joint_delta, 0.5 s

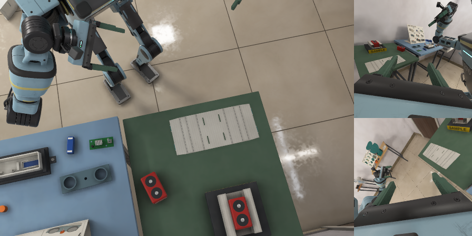R joints 110 44 -17 126 -80 94 59, 412 -160 372, 43 71 -55, 51 -70 -50, 97. L joints 33 59 22 129 -49 57 -46, 412 251 243, 32 -95 -8, -95 -31 -6, 79. Torso joints 320. Camera 885 -313 1227, -24 18 -95, 62 78 0

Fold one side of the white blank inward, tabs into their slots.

R436556486433752520787492 L747459155396391440471478
